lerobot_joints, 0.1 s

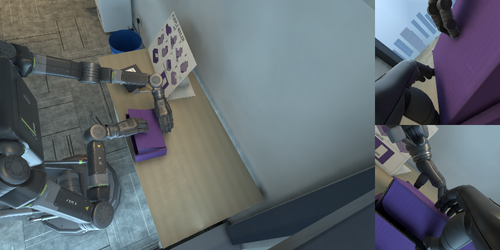R joints 33 26 -71 122 -20 -81 68, 426 -21 885, 45 6 -89, 88 13 45, 54, tips 16 13 124, 20 83 126, 4 82 126, -13 81 122, -27 83 109. L joints 54 8 -40 42 92 -73 -87, 554 0 829, 3 -34 -94, 8 94 -34, 96, tips 15 12 123, 21 -103 125, 4 -106 125, -13 -107 122, -28 -105 102. Torso joints 323. Base. Camera 316 -550 1862, 30 42 -86, 92 -37 14
{"right_j1.pos": 33.0, "right_j2.pos": 26.1, "right_j3.pos": -70.6, "right_j4.pos": 122.0, "right_j5.pos": -19.8, "right_j6.pos": -80.5, "right_j7.pos": 68.4, "right_grip.pos": 57, "right_thumb_x.pos": 15.8, "right_thumb_y.pos": 13.3, "right_thumb_z.pos": 124.1, "right_index_x.pos": 20.3, "right_index_y.pos": 82.9, "right_index_z.pos": 125.5, "right_middle_x.pos": 3.8, "right_middle_y.pos": 82.3, "right_middle_z.pos": 125.6, "right_ring_x.pos": -12.8, "right_ring_y.pos": 80.7, "right_ring_z.pos": 121.8, "right_little_x.pos": -27.2, "right_little_y.pos": 83.2, "right_little_z.pos": 108.9, "left_j1.pos": 53.6, "left_j2.pos": 7.7, "left_j3.pos": -40.3, "left_j4.pos": 42.4, "left_j5.pos": 91.7, "left_j6.pos": -72.6, "left_j7.pos": -87.3, "left_grip.pos": 100, "left_thumb_x.pos": 15.1, "left_thumb_y.pos": 12.0, "left_thumb_z.pos": 123.1, "left_index_x.pos": 21.4, "left_index_y.pos": -103.2, "left_index_z.pos": 125.1, "left_middle_x.pos": 3.8, "left_middle_y.pos": -106.2, "left_middle_z.pos": 125.3, "left_ring_x.pos": -12.9, "left_ring_y.pos": -107.1, "left_ring_z.pos": 121.6, "left_little_x.pos": -27.8, "left_little_y.pos": -104.5, "left_little_z.pos": 102.1, "t1.pos": 323.4, "forward.pos": 0.0, "left.pos": 0.0, "turn_left.pos": 0.0}

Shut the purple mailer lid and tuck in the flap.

{"right_j1.pos": 35.3, "right_j2.pos": 25.1, "right_j3.pos": -68.6, "right_j4.pos": 122.2, "right_j5.pos": -9.2, "right_j6.pos": -84.6, "right_j7.pos": 65.0, "right_grip.pos": 42, "right_thumb_x.pos": 15.8, "right_thumb_y.pos": 16.2, "right_thumb_z.pos": 124.2, "right_index_x.pos": 21.3, "right_index_y.pos": 78.9, "right_index_z.pos": 124.5, "right_middle_x.pos": 3.8, "right_middle_y.pos": 82.3, "right_middle_z.pos": 124.5, "right_ring_x.pos": -12.8, "right_ring_y.pos": 82.7, "right_ring_z.pos": 121.8, "right_little_x.pos": -27.2, "right_little_y.pos": 85.2, "right_little_z.pos": 108.9, "left_j1.pos": 53.6, "left_j2.pos": 7.7, "left_j3.pos": -40.3, "left_j4.pos": 42.4, "left_j5.pos": 91.7, "left_j6.pos": -72.6, "left_j7.pos": -87.3, "left_grip.pos": 100, "left_thumb_x.pos": 15.3, "left_thumb_y.pos": 11.8, "left_thumb_z.pos": 123.5, "left_index_x.pos": 21.5, "left_index_y.pos": -107.6, "left_index_z.pos": 123.2, "left_middle_x.pos": 3.7, "left_middle_y.pos": -106.4, "left_middle_z.pos": 125.3, "left_ring_x.pos": -12.9, "left_ring_y.pos": -107.0, "left_ring_z.pos": 121.6, "left_little_x.pos": -27.8, "left_little_y.pos": -104.7, "left_little_z.pos": 102.2, "t1.pos": 323.3, "forward.pos": 0.0, "left.pos": 0.1, "turn_left.pos": 0.0}
